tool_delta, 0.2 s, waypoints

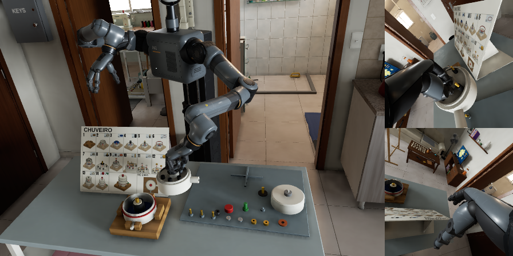R -410 426 1218, 0 100 0, -67 0 -74, 96, tips 17 -13 122, 29 106 123, 6 107 125, -18 107 121. L -111 681 916, -4 100 0, 100 4 -7, 0, tips 16 -41 123, 24 -56 124, 6 -56 124, -14 -43 56. Camera 1717, -4 48 88, 100 8 0

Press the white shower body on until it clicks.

R499500500500500500500 L463405486496500503500t509459473i498524488m500524485r500500500
